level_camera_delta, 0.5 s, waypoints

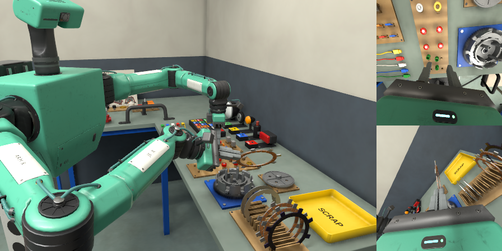R 140 359 770, 90 31 29, 2 64 -77, 1. L 118 440 1097, 0 100 0, 1 0 -100, 40. Base. Camera 585, 0 33 95, 100 0 0

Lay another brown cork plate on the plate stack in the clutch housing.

R470557601566521512499 L500500500 B500500500
